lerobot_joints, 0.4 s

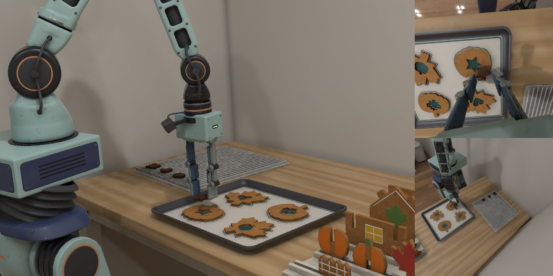R joints 37 30 -4 133 8 17 -46, 295 -219 896, 1 1 -100, 3 100 1, 41. Torso joints 429. Base. Camera -763 -1098 1335, 76 61 -23, 62 -79 -7
{"j1.pos": 36.9, "j2.pos": 29.5, "j3.pos": -3.5, "j4.pos": 133.2, "j5.pos": 8.4, "j6.pos": 17.4, "j7.pos": -46.1, "grip.pos": 30, "t1.pos": 428.7, "forward.pos": 0.0, "left.pos": 0.0, "turn_left.pos": 0.0}

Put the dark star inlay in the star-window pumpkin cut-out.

{"j1.pos": 41.3, "j2.pos": 31.9, "j3.pos": -3.6, "j4.pos": 133.3, "j5.pos": 7.7, "j6.pos": 15.1, "j7.pos": -49.0, "grip.pos": 29, "t1.pos": 428.7, "forward.pos": -0.1, "left.pos": 0.0, "turn_left.pos": 0.0}
